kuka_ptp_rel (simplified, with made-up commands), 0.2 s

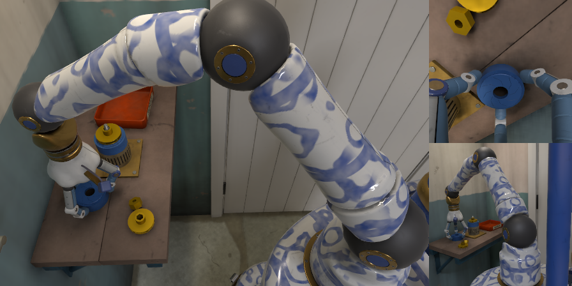R joints 46 38 15 86 -11 58 -31, 482 -305 20, -1 0 -100, 100 4 -1, 60, tips 0 -37 146, 33 19 146, -33 19 146. Torso joints 494. Base. Camera 363 114 632, -21 -59 -78, -94 33 1

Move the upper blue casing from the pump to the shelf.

PTP_REL {A1 -0.11, A2 0.21, A3 -0.04, A4 -0.03, A5 -0.04, A6 -0.14, A7 0.09}
GRIP(45.0)
SET_thumb({thumb_x 0.0, thumb_y -10.2, thumb_z 3.6})
SET_index({index_x 14.0, index_y 7.7, index_z 5.7})
SET_middle({middle_x -14.4, middle_y 8.4, middle_z 5.9})
